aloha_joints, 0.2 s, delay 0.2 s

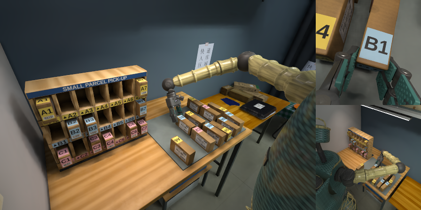R joints 92 53 68 94 -63 -88 -127, 654 -313 59, -52 17 -84, 31 95 0, 42. Torso joints 703. Base. Camera 272 433 649, 51 -69 -51, -79 -61 4
[1.597, 0.923, 1.182, 1.637, -1.092, -1.536, -2.211, 0.38, 0.703, 0.000, 0.000, 0.000]

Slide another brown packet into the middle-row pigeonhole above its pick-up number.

[1.663, 0.949, 1.222, 1.680, -1.047, -1.595, -2.135, 0.34, 0.708, 0.000, 0.000, 0.000]
